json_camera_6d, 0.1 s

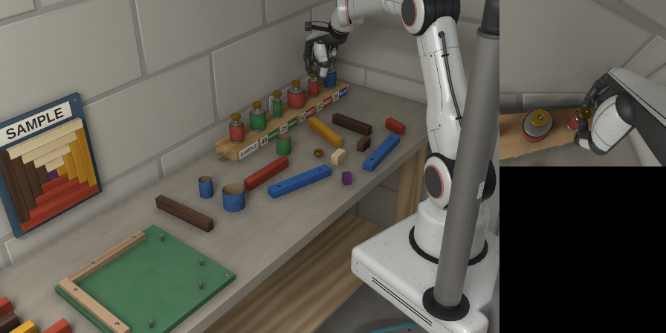R 202 -281 1789, -9 86 50, -25 -51 83, 8, tips 20 45 154, 26 86 157, 9 64 89, -15 61 79, -31 60 72. Base. Camera 832, -5 -84 -54
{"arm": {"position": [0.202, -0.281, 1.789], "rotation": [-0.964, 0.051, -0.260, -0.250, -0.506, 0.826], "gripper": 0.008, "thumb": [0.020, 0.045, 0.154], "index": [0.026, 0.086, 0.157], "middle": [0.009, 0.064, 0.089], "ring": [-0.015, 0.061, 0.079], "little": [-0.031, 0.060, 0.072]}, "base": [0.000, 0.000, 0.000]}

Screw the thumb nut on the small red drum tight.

{"arm": {"position": [0.203, -0.281, 1.789], "rotation": [-0.967, 0.046, -0.252, -0.240, -0.507, 0.828], "gripper": 0.000, "thumb": [0.020, 0.046, 0.154], "index": [0.026, 0.084, 0.157], "middle": [0.009, 0.064, 0.089], "ring": [-0.014, 0.060, 0.080], "little": [-0.030, 0.059, 0.073]}, "base": [0.000, 0.000, 0.001]}
